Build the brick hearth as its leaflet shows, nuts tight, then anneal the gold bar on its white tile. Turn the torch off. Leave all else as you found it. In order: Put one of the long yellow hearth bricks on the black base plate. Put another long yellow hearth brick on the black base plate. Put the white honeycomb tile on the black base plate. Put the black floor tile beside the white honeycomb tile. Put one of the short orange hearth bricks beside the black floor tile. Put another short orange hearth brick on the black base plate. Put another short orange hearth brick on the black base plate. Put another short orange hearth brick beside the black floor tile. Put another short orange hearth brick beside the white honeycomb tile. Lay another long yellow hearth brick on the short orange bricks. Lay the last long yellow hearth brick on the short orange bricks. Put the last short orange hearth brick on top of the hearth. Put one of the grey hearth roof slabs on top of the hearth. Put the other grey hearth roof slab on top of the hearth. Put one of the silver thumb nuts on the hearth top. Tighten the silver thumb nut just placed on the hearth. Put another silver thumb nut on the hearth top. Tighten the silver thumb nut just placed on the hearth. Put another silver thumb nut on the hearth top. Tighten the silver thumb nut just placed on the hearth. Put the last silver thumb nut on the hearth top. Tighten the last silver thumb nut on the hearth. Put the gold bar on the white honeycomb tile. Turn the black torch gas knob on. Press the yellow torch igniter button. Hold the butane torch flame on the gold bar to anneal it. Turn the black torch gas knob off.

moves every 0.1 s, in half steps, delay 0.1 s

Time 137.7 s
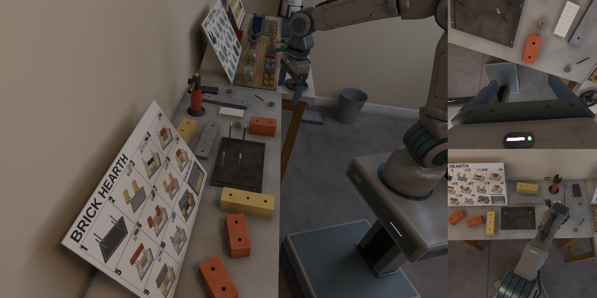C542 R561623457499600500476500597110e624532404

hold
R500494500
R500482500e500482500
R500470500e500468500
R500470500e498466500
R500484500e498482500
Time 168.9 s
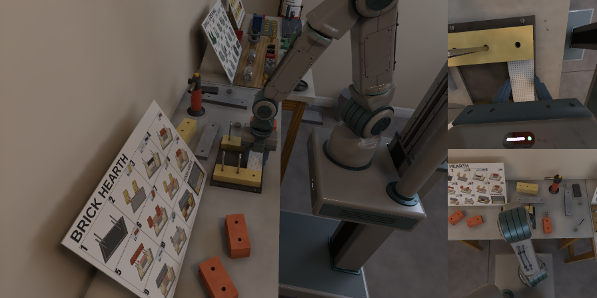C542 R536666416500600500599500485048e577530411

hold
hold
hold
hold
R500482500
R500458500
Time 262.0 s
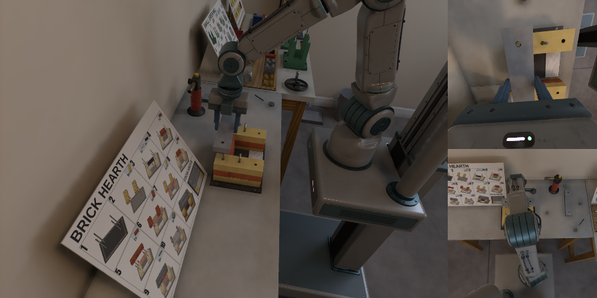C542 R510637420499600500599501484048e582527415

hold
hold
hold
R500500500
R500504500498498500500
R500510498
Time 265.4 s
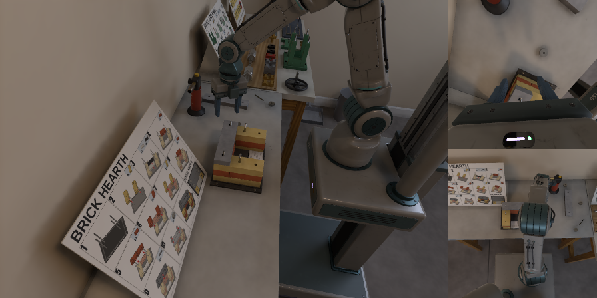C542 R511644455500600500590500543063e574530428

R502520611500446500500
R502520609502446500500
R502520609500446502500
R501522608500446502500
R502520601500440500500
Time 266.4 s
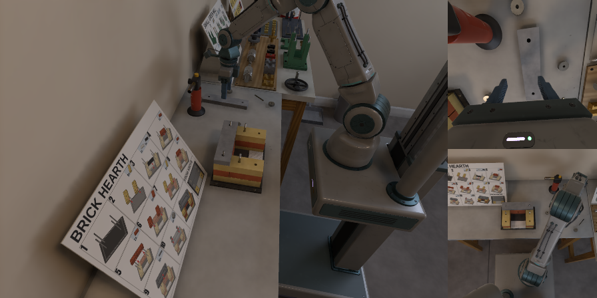C542 R511656505500600499523501597066e564544459

R500522510
hold
R500500500
hold
hold
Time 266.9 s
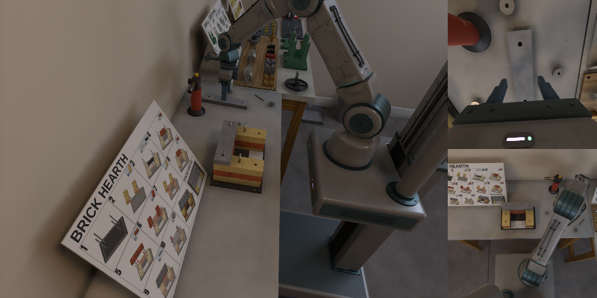C542 R511660510500600499521501598066e562547462

R500514500
R502528502
R500536502
R500530502
R500516500
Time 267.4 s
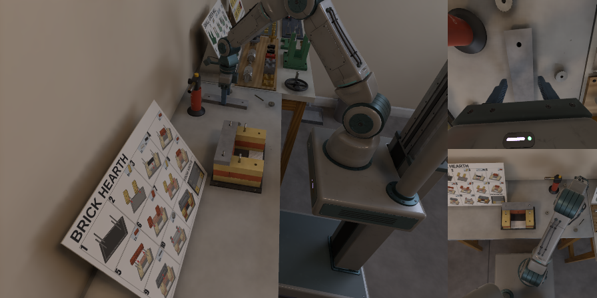C542 R511665510500600499521501598066e560549464

hold
hold
R500500500500500500460
R500500500500500500460
R500500500500500500460
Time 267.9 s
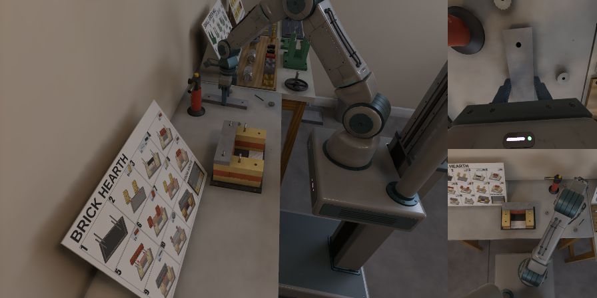C542 R511667510500600499521501598048e559550464

R500500500500500500490
R500500500500500500490
R500500500500500500490
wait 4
R500484500
R502462498
R501430492
R502408479502502502500
R505406460500508502500
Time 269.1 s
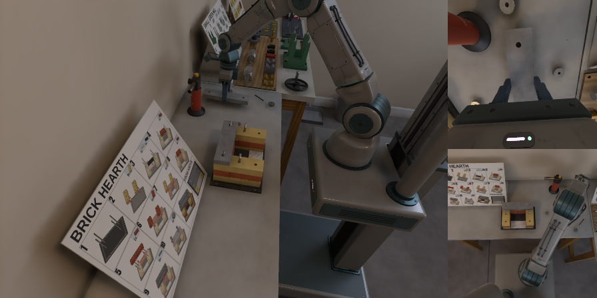C542 R511658509500600499521501598048e562547462

R509416439500518500500
R512438421500538498500
R512454408500556498500
R512466398500560500500
R513470394500556500500
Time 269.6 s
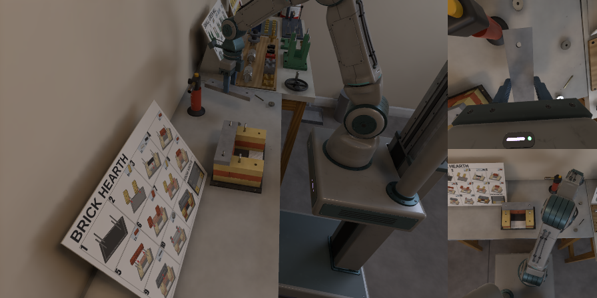C542 R513641491500600500549500587048e571535447

R514472390500552500500
R514472388498552500500
R514472388498552500500
R514472390498552500500
R514472390500552500500
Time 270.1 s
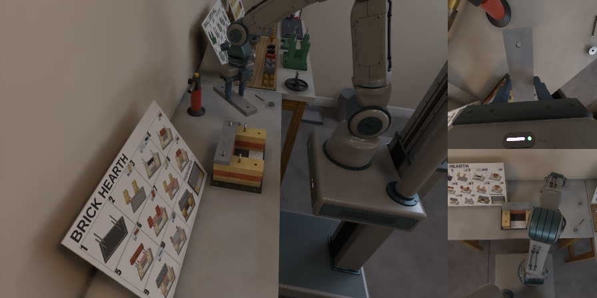C542 R517635463499600500583501556048e582527432

R514472390500552500500
R514472390500552500500
R513474392498554498500
R512478400498560500500
R510486409498564500500
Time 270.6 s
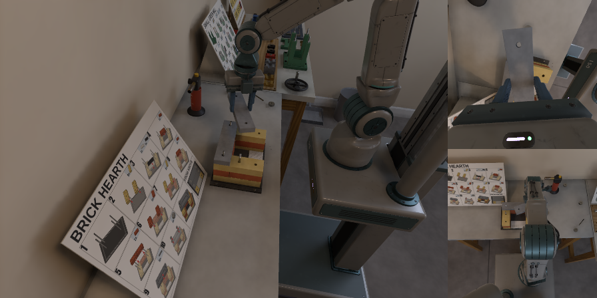C542 R521628436500600500599500513048e594523424

R511506415500548500500
R510524423500526500500
R507538448
R504538475
R499524496
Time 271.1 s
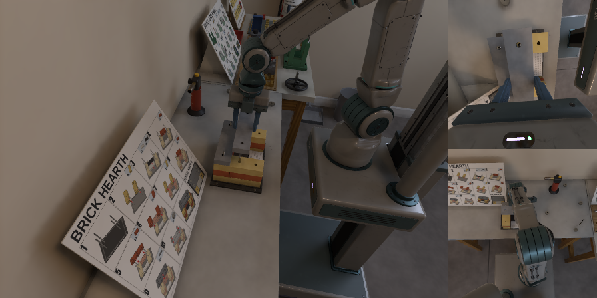C542 R524633418499600500599501484048e596523421

R500508500
hold
hold
hold
R500502500
R500504500
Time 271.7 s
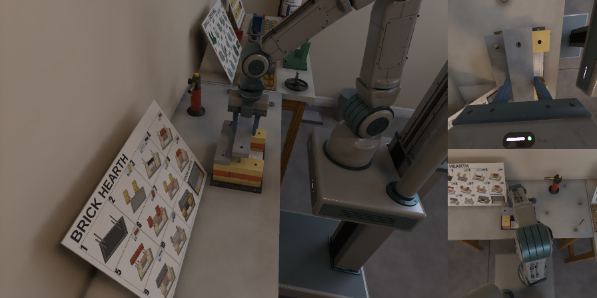C542 R523635418499600500599501484048e594523421

R500510500
R500512500
R500514500
R500516500
R500522500
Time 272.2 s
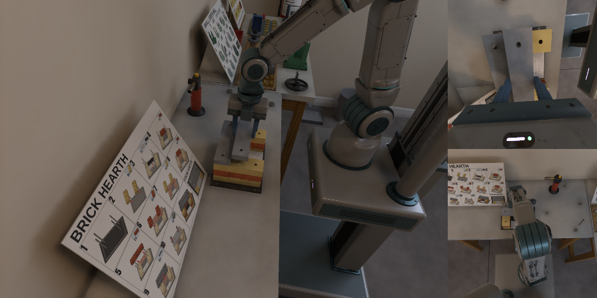C542 R523638418499600500599501485048e592524420

R500528500
R502524502
R502518502
hold
hold
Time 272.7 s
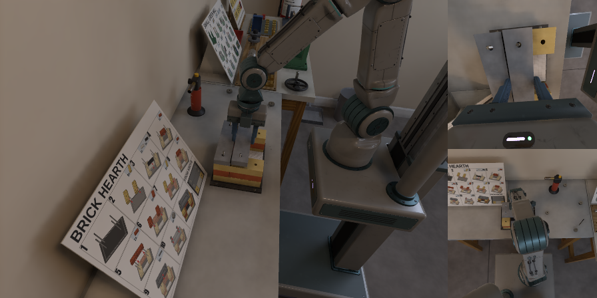C542 R524644418499600500599501484048e588525419

hold
R500500500500500500511
hold
hold
hold
hold
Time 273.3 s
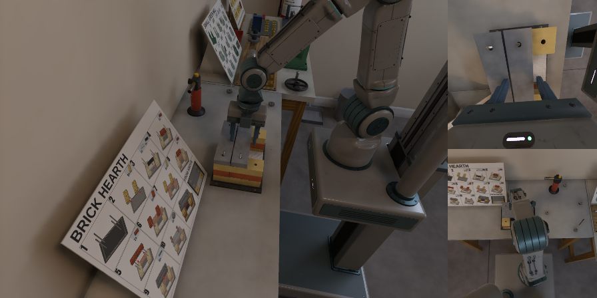C542 R524645418499600500599501484059e588525419

R500500500
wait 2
R500482502
R500466510500498500500
R499454531500492500500
R500460547500482498497
R500474545500460498500
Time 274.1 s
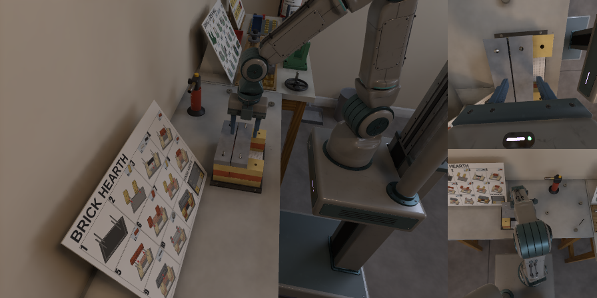C542 R523638422499600500599501488059e592524421

R501488530500438500500
R500496522500426500500
R500498522500424500500
R501500526500424500500
R501502528500424500497
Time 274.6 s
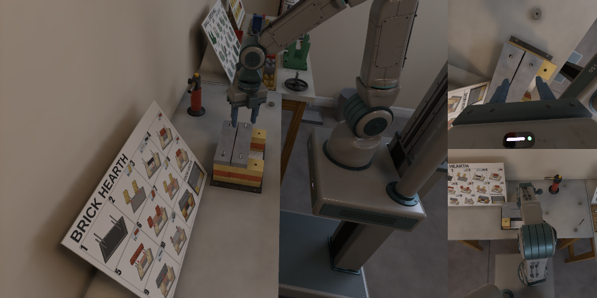C542 R523635429500600499591501542056e594523423

R500504533500424500500
R499506537502422500500
R499506541502422500500
R502506542500424500500
R500506543500424500500
